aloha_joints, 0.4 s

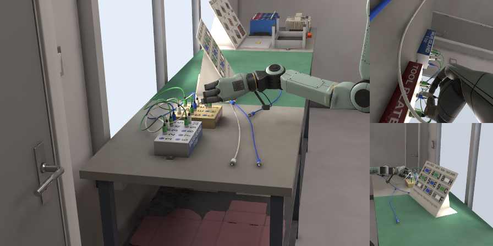R joints 28 -2 99 71 -49 -140, 646 -125 84, 88 -30 -36, 38 91 18, 2, tips 21 38 129, 26 63 132, 8 54 76, -14 52 67. Torso joints 733. Base. Camera 274 1637 673, 23 -91 -35, -97 -23 -4
[0.495, -0.038, 1.725, 1.231, -0.861, -2.450, 0.02, 0.021, 0.038, 0.129, 0.026, 0.063, 0.132, 0.008, 0.054, 0.076, -0.014, 0.052, 0.067, 0.733, 0.000, 0.000, 0.000]

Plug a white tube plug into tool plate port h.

[0.503, -0.039, 1.667, 1.325, -0.840, -2.537, 0.00, 0.023, 0.047, 0.125, 0.027, 0.052, 0.125, 0.008, 0.054, 0.075, -0.014, 0.052, 0.068, 0.733, 0.000, 0.000, 0.000]
